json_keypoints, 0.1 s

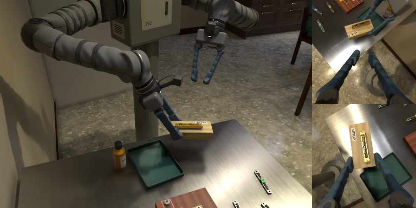R 595 -310 96, 32 40 -86, 78 -63 0, 59. L 540 -154 198, 22 -50 -84, -92 -39 -1, 26. Camera 1074 -766 623, -66 51 -55, 62 79 0
{"right": {"points": [556.2, -358.2, 199.1, 564.2, -285.4, 96.2, 625.4, -334.8, 96.1]}, "left": {"points": [514.4, -94.3, 298.6, 519.0, -163.0, 197.6, 561.8, -145.1, 198.0]}}

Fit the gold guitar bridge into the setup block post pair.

{"right": {"points": [538.6, -364.6, 197.9, 565.8, -299.4, 95.0, 608.2, -353.5, 94.9]}, "left": {"points": [514.6, -94.4, 298.7, 519.0, -163.0, 197.6, 561.8, -145.2, 198.0]}}
